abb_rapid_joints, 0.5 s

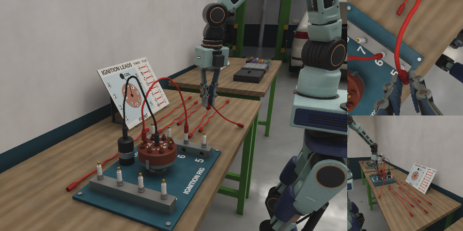R joints -52 15 -20 119 3 46 70, 368 219 1039, 4 -3 -100, -63 -78 0, 15. Torso joints 417. Base. Camera 98 1087 1328, 39 -85 -36, -91 -42 0
MoveAbsJ [-52.4,14.8,-19.9,119.0,3.3,46.3,69.8], vmax, fine, tool0;
g_MoveTo 14.7;
Set_torso [416.7];
Set_base [0.0,0.0,0.0];

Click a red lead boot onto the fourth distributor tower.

MoveAbsJ [-73.7,33.7,-22.9,98.9,-21.1,48.2,98.3], vmax, fine, tool0;
g_MoveTo 0.0;
Set_base [0.1,-0.1,0.0];
